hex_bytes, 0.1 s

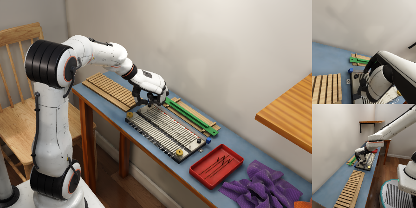R 53 884 1102, 10 100 2, 98 -10 19, 9, tips 24 45 155, 25 89 157, 9 62 105, -14 57 94, -30 56 85. Base. Camera 936, 5 62 78, 100 -8 0

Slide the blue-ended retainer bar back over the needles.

84C8007F87FA7DC97BEE6800800800800800800800800800800800800800800800800800800
